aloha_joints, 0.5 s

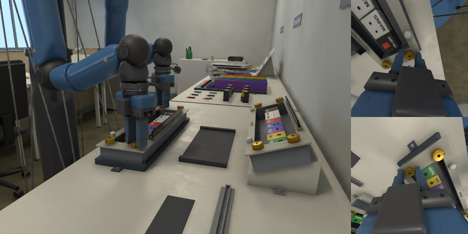R joints 10 0 111 0 -111 102, 424 -273 872, 0 0 -100, -93 36 0, 33. L joints -19 -16 127 0 -111 -102, 312 138 872, 0 0 -100, -86 52 0, 33. Torso joints 713. Base. Camera 751 -838 1118, -35 90 -27, 93 37 2
[-0.326, -0.282, 2.212, -0.001, -1.932, -1.788, 0.35, 0.168, 0.004, 1.939, 0.001, -1.941, 1.772, 0.35, 0.713, 0.000, 0.000, 0.000]

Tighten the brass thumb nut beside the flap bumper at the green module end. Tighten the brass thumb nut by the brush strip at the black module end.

[-0.316, -0.255, 2.236, 0.000, -1.982, -0.714, 0.39, 0.175, -0.005, 2.002, 0.003, -1.992, 0.624, 0.42, 0.713, 0.000, 0.000, 0.000]
